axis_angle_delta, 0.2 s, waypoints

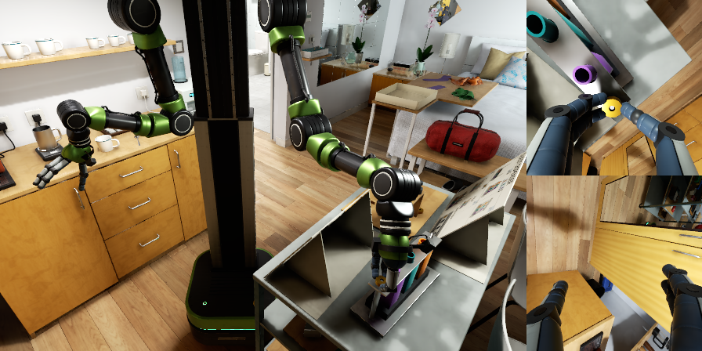R 301 -482 198, 45 -45 -77, 74 -29 61, 126, tips 0 -75 146, 12 74 147, -12 74 147. L 654 436 157, -4 3 -100, 99 -11 -5, 17, tips 0 16 144, 12 -18 145, -12 -17 146. Base. Camera 1130 156 744, -85 1 -53, 1 100 0

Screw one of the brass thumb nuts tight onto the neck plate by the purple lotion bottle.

right position: 0.0 0.0 0.0; index: 0.0 0.0 0.0; middle: 0.0 0.0 0.0
left position: 0.0 -0.2 -0.2; rotation: 0.00 0.00 -1.00 22.0; gripper: 0.2; thumb: 0.0 -2.0 -0.9; index: 0.0 1.9 -0.8; middle: 0.0 1.9 -0.8
base: 0.0 0.0 0.0
